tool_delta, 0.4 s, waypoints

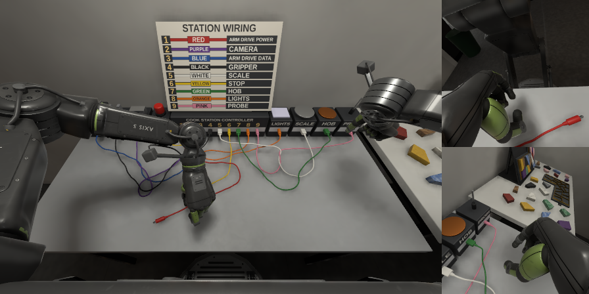R 418 388 377, -3 94 34, 100 0 9, 15, tips 15 25 124, 15 69 126, 6 43 74, -10 40 66, -21 39 60. L -91 504 167, -26 96 -13, -44 0 90, 11, tips 18 -29 106, 18 -65 108, 6 -44 74, -10 -40 66, -22 -39 60. Base. Head 0 51. Camera 1413, 0 78 62, 100 0 0

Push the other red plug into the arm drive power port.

R500497499500500500501t500500500i500500500m500500500r500500499l501500500 L502501501500500500500t500500500i500500500m500500499r500500499l500500500 B513580499
